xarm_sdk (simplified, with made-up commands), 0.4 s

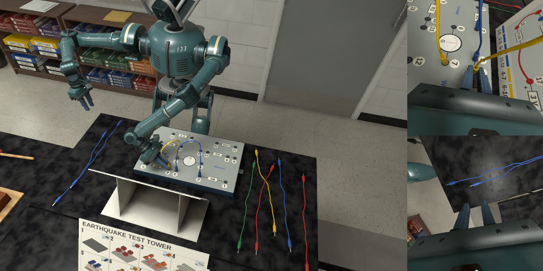R 361 -340 990, 1 15 -99, 100 -8 0, 26. L 506 103 861, 9 76 -64, 100 -10 2, 12. Base. Camera 1206 442 1883, -66 -16 -73, -26 97 2
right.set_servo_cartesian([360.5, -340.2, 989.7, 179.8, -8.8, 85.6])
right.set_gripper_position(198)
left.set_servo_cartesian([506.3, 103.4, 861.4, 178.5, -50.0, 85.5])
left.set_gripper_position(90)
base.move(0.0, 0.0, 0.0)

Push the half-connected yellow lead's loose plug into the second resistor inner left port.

right.set_servo_cartesian([361.3, -340.0, 989.9, 179.9, -8.8, 85.6])
left.set_servo_cartesian([506.3, 103.5, 858.5, 178.6, -48.9, 85.5])
left.set_gripper_position(2)
base.move(0.1, 0.0, 0.0)
